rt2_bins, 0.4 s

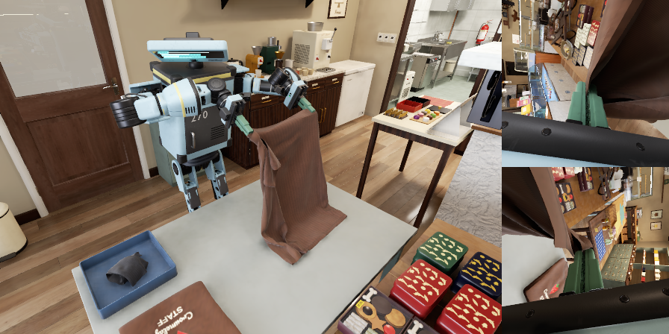R 582 -157 1279, 89 -4 -45, 45 -1 89, 2. L 584 169 1276, 90 -1 -45, -45 1 -90, 3. Base. Camera 1225 -707 1649, -65 56 -51, 66 76 0

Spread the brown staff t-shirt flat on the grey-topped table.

0 137 128 137 127 125 127 255 137 128 137 128 125 128 255 128 128 128
